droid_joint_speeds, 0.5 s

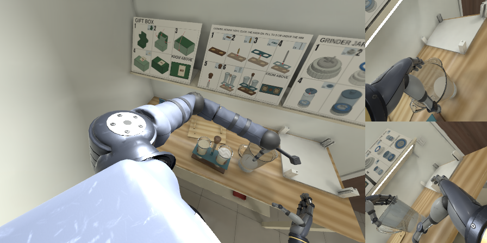R joints 17 35 -58 70 -134 -35 -96, 542 -132 131, 38 92 0, 92 -38 1, 96, tips 15 -36 106, 21 130 107, 4 130 108, -13 131 104, -31 125 84. L joints 65 26 -87 91 30 -71 79, 593 69 195, 1 -1 -100, -100 -7 -1, 96, tips 19 24 117, 21 -114 119, 3 -111 124, -13 -107 121, -28 -103 103. Torso joints 918. Base. Head 55 50. Camera 93 64 776, 37 53 -76, 82 -57 0

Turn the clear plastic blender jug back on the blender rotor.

[0.00, 0.00, 0.00, 0.00, 0.00, 0.00, 0.00, 0.00, 0.000, 0.000, 0.000, 0.000, 0.000, 0.000, 0.000, 0.000, 0.000, 0.000, 0.000, 0.000, 0.000, 0.000, 0.000, -0.01, -0.02, 0.02, 0.00, -0.03, -0.09, 0.09, 0.00, -0.007, 0.009, -0.003, 0.000, 0.000, 0.000, 0.001, 0.002, 0.000, 0.001, 0.003, 0.000, 0.000, 0.000, 0.000, 0.000, 0.000, 0.000, 0.000, 0.00, 0.00]
